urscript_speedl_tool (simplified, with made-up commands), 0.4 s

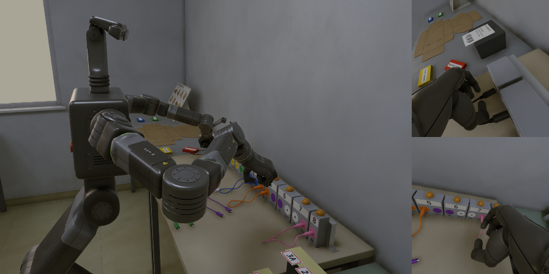R 176 459 955, 1 95 31, 100 0 -2, 12, tips 17 28 106, 18 66 108, 6 43 74, -10 40 66, -21 39 59. L 40 611 1688, 29 96 3, 33 -7 -94, 10, tips 17 -30 106, 18 -65 108, 6 -44 74, -10 -41 66, -21 -39 59. Base. Camera 652, 0 30 95, 100 -1 0

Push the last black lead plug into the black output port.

right: speedl(in_tool([0.000, 0.000, 0.000, 0.00, 0.00, 0.00]), a=5)
right: rq_move(223)
right: set_thumb([0.000, 0.000, 0.000])
right: set_index([0.000, 0.000, 0.000])
right: set_middle([0.000, 0.000, 0.000])
right: set_ring([0.000, 0.000, 0.000])
right: set_little([0.000, 0.000, 0.000])
left: speedl(in_tool([0.000, 0.002, 0.005, 0.00, 0.00, 0.00]), a=5)
left: rq_move(229)
left: set_thumb([0.000, 0.000, 0.000])
left: set_index([0.000, 0.000, 0.000])
left: set_middle([0.000, 0.000, 0.000])
left: set_ring([0.000, 0.000, 0.000])
left: set_little([0.000, 0.000, 0.000])
set_base([0.000, 0.000, 0.000])
